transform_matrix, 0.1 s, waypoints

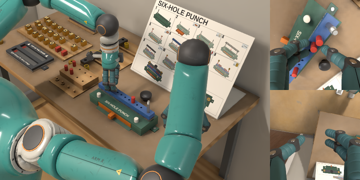R 381 -413 213, 0 0 -100, -25 97 0, 40, tips 0 -29 146, 12 28 146, -12 28 146. L 488 -23 83, 3 -5 -100, 85 52 0, 22, tips 0 21 146, 12 -19 147, -12 -19 146. Base. Camera -193 -803 909, 55 54 -64, 71 -71 1
right matrix: -0.968 -0.252 0.001 0.381 -0.252 0.968 0.000 -0.413 -0.001 0.000 -1.000 0.213; gripper: 0.040; thumb: 0.000 -0.029 0.146; index: 0.012 0.028 0.146; middle: -0.012 0.028 0.146
left matrix: -0.519 0.854 0.027 0.488 0.853 0.520 -0.052 -0.023 -0.058 -0.004 -0.998 0.083; gripper: 0.022; thumb: 0.000 0.021 0.146; index: 0.012 -0.019 0.147; middle: -0.012 -0.019 0.146
base: 0.000 0.000 0.000

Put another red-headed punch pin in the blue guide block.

right matrix: -0.970 -0.242 0.002 0.382 -0.242 0.970 0.001 -0.413 -0.002 0.000 -1.000 0.214; index: 0.012 0.028 0.147; middle: -0.012 0.028 0.147
left matrix: -0.520 0.854 0.017 0.488 0.853 0.520 -0.040 -0.023 -0.043 -0.006 -0.999 0.090; gripper: 0.025; thumb: 0.000 0.022 0.146; index: 0.012 -0.021 0.147; middle: -0.012 -0.021 0.146
base: -0.001 0.000 0.000
